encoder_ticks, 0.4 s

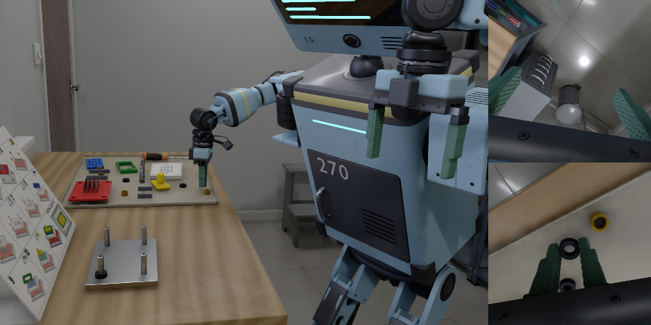R joints 104 132 -102 126 -96 71 -146, 136 -574 32, 0 1 -100, 64 77 0, 23. L joints 10 128 43 122 -45 89 -129, 331 277 338, 0 0 -100, 0 100 0, 110. Torso joints 442. Base. Camera 898 630 491, -59 -76 -26, -80 60 5
3227,3554,883,3485,955,2861,390,23,2165,3504,2534,3441,1534,3064,579,110,442,0,0,2048

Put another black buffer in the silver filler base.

3237,3447,990,3501,1002,2956,508,17,2166,3505,2535,3440,1535,3065,578,110,441,0,0,2048
